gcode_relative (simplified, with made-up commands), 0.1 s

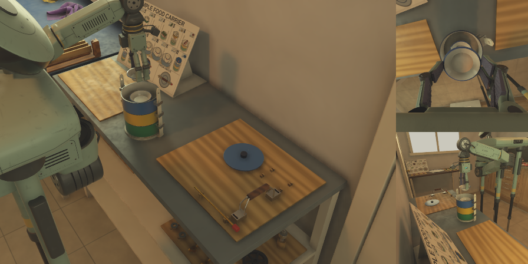R 590 316 1028, 0 -1 -100, -19 -98 1, 78. Base. Camera 36 -776 1742, 46 63 -63, 80 -59 0

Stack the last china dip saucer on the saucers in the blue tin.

G91 G1 X-0.4 Y0.5 Z-1.0 A0.0 B0.0 C0.0 S75.6
